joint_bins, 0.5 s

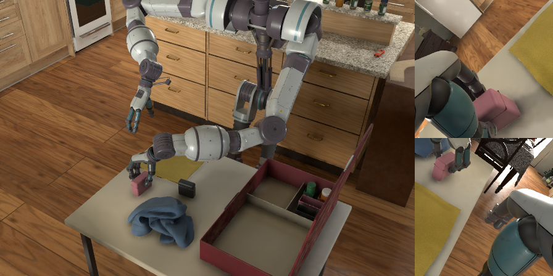R joints 37 84 -57 132 -151 52 -112, 475 -365 132, 0 0 -100, 100 -1 0, 119, tips 21 -14 152, 30 130 154, 6 130 155. L joints 59 6 -54 68 64 -64 -59, 733 -177 56, 21 -2 -98, 9 100 0, 31, tips 22 -31 153, 30 -82 154, 6 -83 154. Torso joints 553. Base. Camera 1819 787 1360, -69 -41 -60, -52 86 1

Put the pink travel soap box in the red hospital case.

128 128 128 128 128 128 128 255 128 128 128 128 128 128 128 128 128 129 129 128 130 128 126 130 35 128 128 128 128 128 128 128 128 128 128 128 128 128
